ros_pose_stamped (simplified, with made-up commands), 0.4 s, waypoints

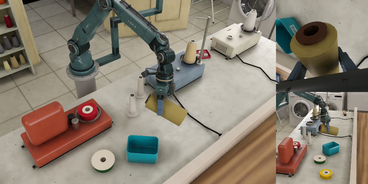R 538 89 129, 23 -20 -95, -54 78 -30, 63. Camera 1049 -424 896, -58 44 -69, 60 80 1
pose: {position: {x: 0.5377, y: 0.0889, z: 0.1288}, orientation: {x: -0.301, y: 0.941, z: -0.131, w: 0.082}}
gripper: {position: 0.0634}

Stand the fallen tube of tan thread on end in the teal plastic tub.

pose: {position: {x: 0.5575, y: 0.0359, z: 0.1634}, orientation: {x: -0.450, y: 0.859, z: -0.243, w: -0.018}}
gripper: {position: 0.0478}
